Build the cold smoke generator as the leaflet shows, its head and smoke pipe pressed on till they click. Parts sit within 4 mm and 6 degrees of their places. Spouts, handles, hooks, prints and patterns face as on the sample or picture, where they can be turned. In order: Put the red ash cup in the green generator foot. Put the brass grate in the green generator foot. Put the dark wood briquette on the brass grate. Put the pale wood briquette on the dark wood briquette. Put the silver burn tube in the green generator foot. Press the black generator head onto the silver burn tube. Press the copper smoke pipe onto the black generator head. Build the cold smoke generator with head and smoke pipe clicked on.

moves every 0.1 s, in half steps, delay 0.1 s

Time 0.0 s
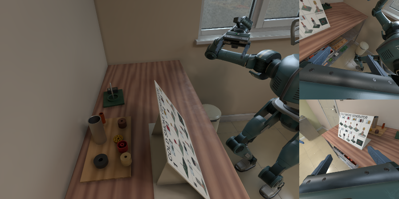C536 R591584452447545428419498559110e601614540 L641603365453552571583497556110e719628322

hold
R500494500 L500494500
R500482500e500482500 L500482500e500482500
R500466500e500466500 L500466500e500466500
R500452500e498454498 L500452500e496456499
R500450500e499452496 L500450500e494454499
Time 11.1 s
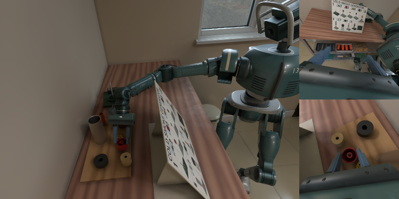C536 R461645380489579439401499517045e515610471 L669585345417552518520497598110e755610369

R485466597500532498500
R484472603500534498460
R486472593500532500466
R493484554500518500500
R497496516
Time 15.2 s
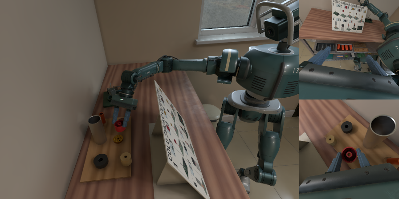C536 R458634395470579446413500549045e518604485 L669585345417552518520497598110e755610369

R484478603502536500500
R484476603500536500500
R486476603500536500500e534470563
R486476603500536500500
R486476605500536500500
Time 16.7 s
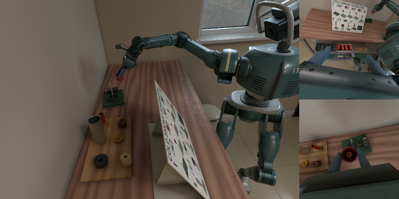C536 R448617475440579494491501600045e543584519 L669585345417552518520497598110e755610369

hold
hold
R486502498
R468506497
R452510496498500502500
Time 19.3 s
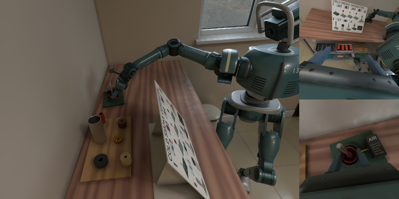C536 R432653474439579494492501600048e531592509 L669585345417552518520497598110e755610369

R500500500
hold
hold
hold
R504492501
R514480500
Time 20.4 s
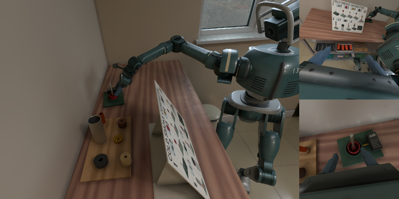C536 R444641464441579488480500598069e537588514 L669585345417552518520497598110e755611368

R531494390503464496500
R529496387503464496500
R529498387501464496500
R527498389501464496500
R527498389501462496500
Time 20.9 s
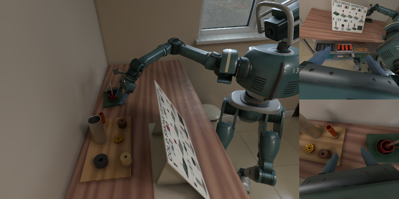C536 R451639437449581472451499587069e529592506 L669585345417552518520497598110e755611368

R529498387503462496500
R529496389503464496500
R525504393500468498500
R518516397500470498500
R507530412500476498500
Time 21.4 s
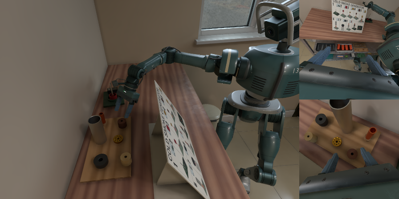C536 R459640404464584458423499564069e519602489 L669585345417552518520497598110e755611368

R496544430500484498500
R490546452500492500500
R489540470
R490526486
R495512495
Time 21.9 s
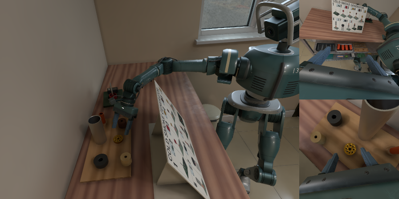C536 R457650391468584456418500558069e516609478 L669585345417552518520497598110e755611368

hold
hold
R499506496
R495514493
R491522490e496504485
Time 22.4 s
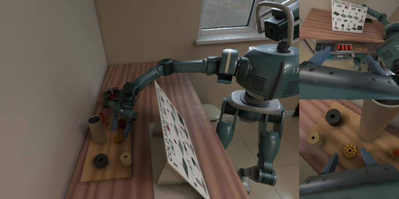C536 R456652391468584456419500558069e516610477 L669585345417552518520497598110e755611368

R488526488e497506481
R490522488e498504486
R493518491500500500460e498504487
R495510495500500500460e499504492
R498506498500500500460e500502498
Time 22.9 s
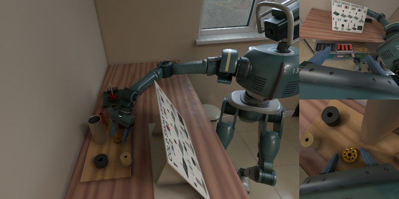C536 R454657388468584456419500558054e516611473 L669585345417552518520497598110e755611368

R500502500500500500460e500504498
R500500500500500500460e500502500
R500502500500500500490
R500498500500500500490
R500484500500500500490
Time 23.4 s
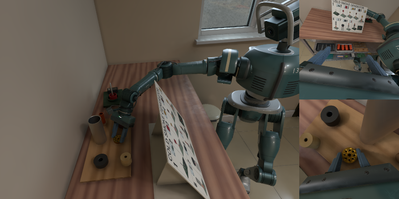C536 R454658388468584456419500558045e516611473 L669585345417552518520497598110e755611368

R500466502500502500500
R498438514500506500500
R495422532500512500500
R488428557500524500500
R487448577500532500500
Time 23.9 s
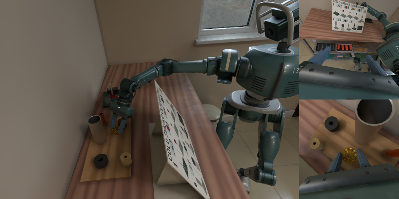C536 R452641397463584460427500569045e516607477 L669585345417552518520497598110e755610368

R485466587500534500500
R485474589500536500500
R487478589500536500500
R487478589500536500500
R487478589500536500500
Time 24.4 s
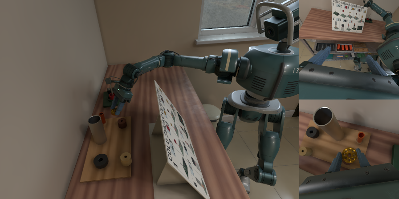C536 R449635419453584473451500587045e521601492 L669585345417552518520497598110e755611368

R487478587500536500500
R489478587500536500500
R489478589500536500500
R489478589500536500500
R487478587500536500500e516492525
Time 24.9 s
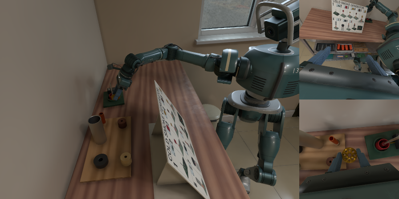C536 R445629443446584490483501599045e526595502 L669585345417552518520497598110e755610368

R489478589500536500500
R489478589500536500500
R489478587502536500500
R490480580502532498500
R493484562500524500500
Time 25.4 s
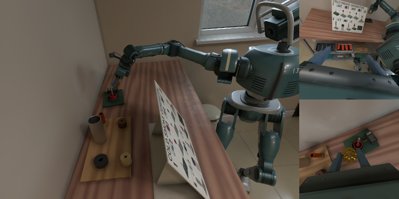C536 R442623469447584510519501598045e530593507 L669585345417552518520497598110e755610368

R498490538500516500500
R499496518500508500500
hold
hold
hold
R487500502
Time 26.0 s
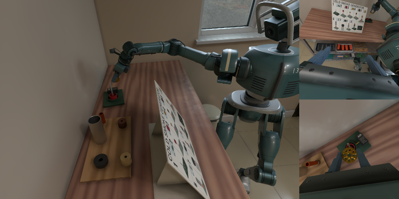C536 R442622472447584512524501597045e531592508 L669585345417552518520497598110e755610368

R473502505
R460504509
R456506511
R466512508
R481518505
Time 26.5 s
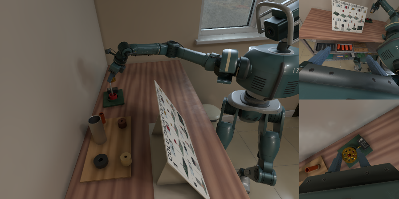C536 R433624475448584512524501597045e526594502 L669585345417552518520497598110e755610368

R493520503
R500522500
R502532500
R500544500
R500560500e503508507
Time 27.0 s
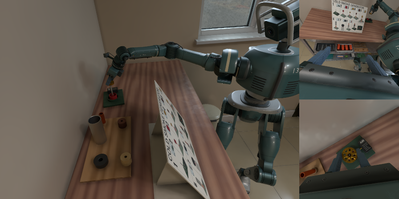C536 R432631475447584512524501597045e527594503 L669585345417552518520497598110e755610368

R502570500
R500566500
R502552502
R502534500
R500520500
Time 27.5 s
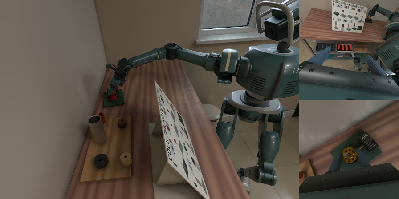C536 R432648475447584512524501597045e527596503 L669585345417552518520497598110e755610369

R500508500
hold
hold
R500500500500500500524
hold
